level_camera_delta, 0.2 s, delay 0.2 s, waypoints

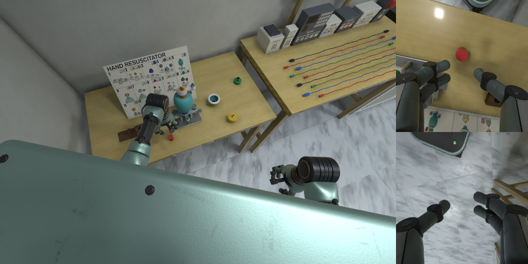R 312 688 98, 0 100 0, -21 0 98, 35, tips 0 -27 146, 12 25 147, -12 26 147. L -153 787 370, 0 100 -1, -85 -1 -52, 35, tips 0 26 146, 12 -26 146, -12 -25 146. Base. Camera 1605, 0 91 42, 100 0 0

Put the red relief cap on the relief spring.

R500500500500499500499t500500500i500500500m500500500 L495515500501493500501t500500500i500499501m500500500 B500500499
